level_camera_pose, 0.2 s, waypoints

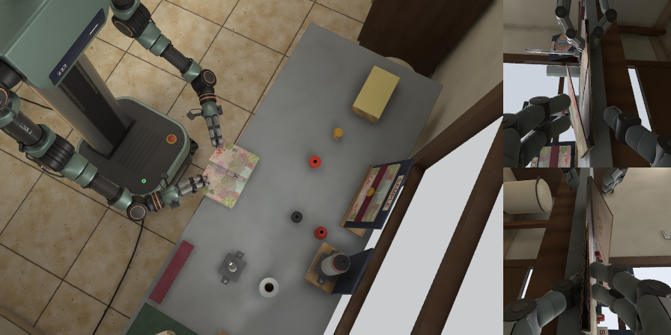R -151 1426 367, 92 7 39, 7 -100 3, 0, tips 0 -8 145, 12 9 147, -12 10 146. L -108 1421 507, 22 7 -97, -2 100 7, 31, tips 0 25 145, 12 -24 146, -12 -23 147. Base. Camera 2189, 1 96 28, 100 -1 0
R462857342592507539507400503000t500500500i500500500m500500500 L473855377522507403498600507031t500500500i500500500m500500500 B500500500

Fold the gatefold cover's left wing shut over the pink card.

R462857342592508539507400503000t500520489i500483492m500484493 L469853379524508403492600506031
